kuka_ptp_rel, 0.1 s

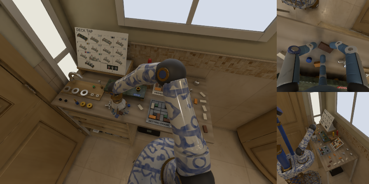R joints -25 50 39 100 -42 45 10, 344 383 28, -1 0 -100, 26 97 0, 42, tips 0 -28 147, 25 15 146, -25 15 147. Torso joints 584. Base. Camera 12 170 750, 58 15 -80, 25 -97 0

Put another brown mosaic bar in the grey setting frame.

PTP_REL {A1 -0.06, A2 0.14, A3 -0.12, A4 -0.01, A5 -0.10, A6 -0.15, A7 0.05}
GRIP(33.3)
SET_thumb({thumb_x 0.0, thumb_y 3.6, thumb_z -2.0})
SET_index({index_x -5.9, index_y -2.5, index_z -2.0})
SET_middle({middle_x 4.1, middle_y -3.1, middle_z -2.0})
